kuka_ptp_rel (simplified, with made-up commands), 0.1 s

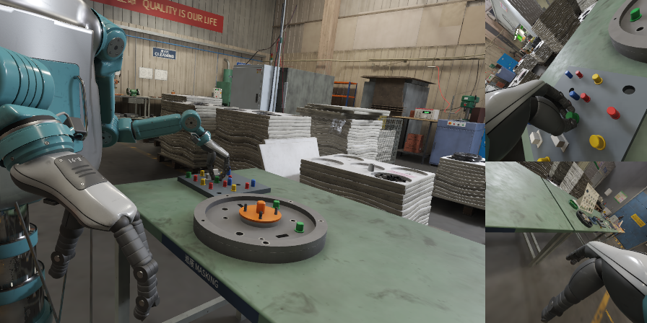R joints 19 11 -11 121 6 -96 15, 473 -206 137, 0 0 -100, 100 0 0, 96, tips 15 -12 123, 21 106 124, 4 106 125. L joints -21 19 45 114 26 -68 10, 266 564 42, -1 0 -100, -77 -64 1, 10, tips 15 -34 124, 24 -58 126, 6 -59 125. Torso joints 352. Base. Camera 694 -434 342, -31 93 -21, 94 34 9

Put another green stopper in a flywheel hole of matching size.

L: PTP_REL {A1 -0.12, A2 0.72, A3 0.43, A4 1.48, A5 0.76, A6 -1.75, A7 0.32}
L: GRIP(0.0)
